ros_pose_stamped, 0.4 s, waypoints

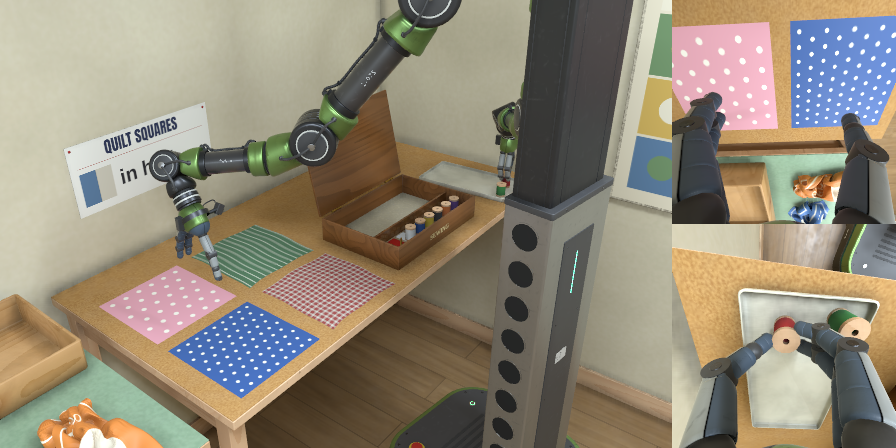R 365 -535 51, 0 0 -100, -34 94 0, 22, tips 0 -19 146, 12 19 147, -12 20 147. L 442 593 168, 0 0 -100, -100 0 0, 126, tips 0 75 145, 12 -74 147, -12 -74 147. Base. Camera -760 1213 965, 66 -58 -48, -67 -74 -4
right_pose: {position: {x: 0.3652, y: -0.5348, z: 0.0511}, orientation: {x: 0.175, y: -0.985, z: -0.002, w: 0.001}}
right_gripper: {position: 0.0216}
right_thumb: {thumb_x: 0.0000, thumb_y: -0.0193, thumb_z: 0.1456}
right_index: {index_x: 0.0115, index_y: 0.0192, index_z: 0.1469}
right_middle: {middle_x: -0.0115, middle_y: 0.0197, middle_z: 0.1471}
left_pose: {position: {x: 0.4425, y: 0.5933, z: 0.1677}, orientation: {x: 0.707, y: -0.707, z: 0.000, w: 0.001}}
left_gripper: {position: 0.1261}
left_thumb: {thumb_x: 0.0000, thumb_y: 0.0752, thumb_z: 0.1454}
left_index: {index_x: 0.0115, index_y: -0.0741, index_z: 0.1465}
left_middle: {middle_x: -0.0115, middle_y: -0.0741, middle_z: 0.1465}
base: {forward: 0.0000, left: 0.0000, turn_left: 0.000}

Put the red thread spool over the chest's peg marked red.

right_pose: {position: {x: 0.3654, y: -0.5344, z: 0.0820}, orientation: {x: 0.183, y: -0.983, z: 0.000, w: -0.003}}
right_gripper: {position: 0.0070}
right_thumb: {thumb_x: 0.0000, thumb_y: -0.0082, thumb_z: 0.1417}
right_index: {index_x: 0.0115, index_y: 0.0110, index_z: 0.1442}
right_middle: {middle_x: -0.0115, middle_y: 0.0097, middle_z: 0.1442}
left_pose: {position: {x: 0.4425, y: 0.5934, z: 0.1676}, orientation: {x: 0.707, y: -0.707, z: 0.000, w: 0.001}}
